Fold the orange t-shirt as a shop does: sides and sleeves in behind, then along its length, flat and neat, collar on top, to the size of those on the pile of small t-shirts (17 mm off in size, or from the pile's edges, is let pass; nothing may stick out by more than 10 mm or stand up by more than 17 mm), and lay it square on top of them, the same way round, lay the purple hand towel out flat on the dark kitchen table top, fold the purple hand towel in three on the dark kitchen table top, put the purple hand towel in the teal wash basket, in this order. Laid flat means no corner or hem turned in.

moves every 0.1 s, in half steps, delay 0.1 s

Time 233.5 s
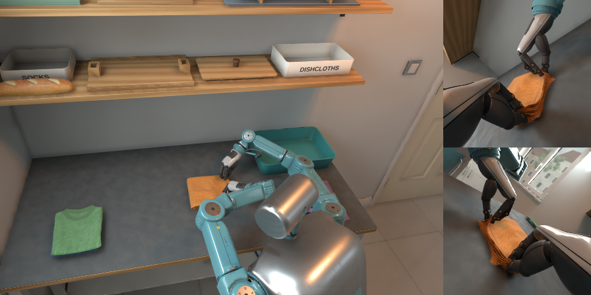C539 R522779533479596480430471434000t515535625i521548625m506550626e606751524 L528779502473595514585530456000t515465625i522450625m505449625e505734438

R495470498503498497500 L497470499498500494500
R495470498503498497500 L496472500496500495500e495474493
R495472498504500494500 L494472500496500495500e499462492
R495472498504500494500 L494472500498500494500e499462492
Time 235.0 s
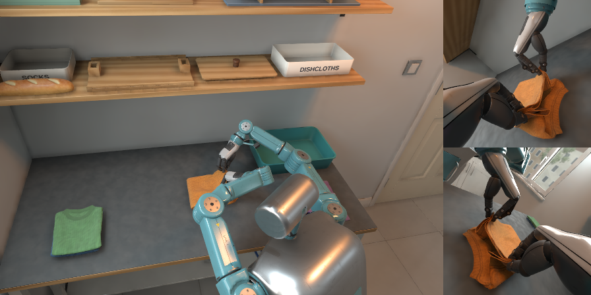C539 R520767532485598486429480432000t515535625i521548625m506549626e600742523 L526767501482598510587521455000t515465625i522450625m505450625e503722435

R507516502 L504516500497500499500
R508520504 L505522502
R507522502501500497500 L505524502
R507524502 L506526500499500498500
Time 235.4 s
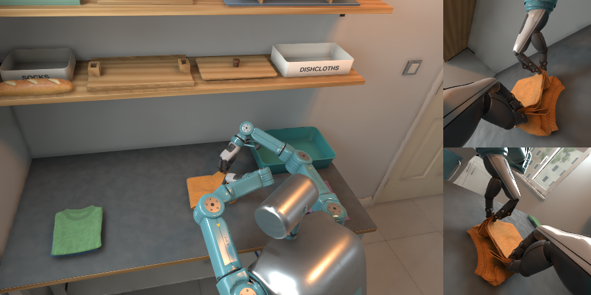C539 R522771533486598486429481432000t515535625i521548625m506549626e602745524 L527771502482598509587520455000t515465625i522450625m505450625e504724436

R507526502e511506502 L506526500
R504526500 L504526500499502498500
R504524500502500499500 L503524501499500498500
R502522499 L501522502499500498500
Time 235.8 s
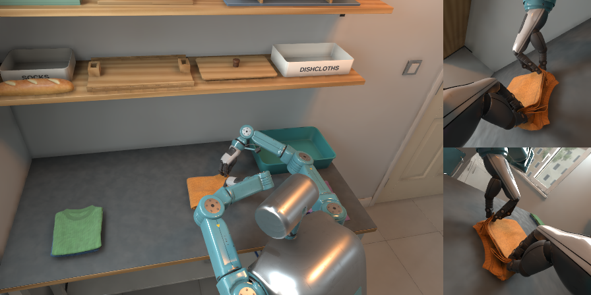C539 R523776533486598487429481432000t515535625i521548625m506549626e604746524 L528776501483598508587519454000t515465625i522450625m505450625e504727436

R500518500501500497500 L503520501499500498500
R501510502
L500504500
hold
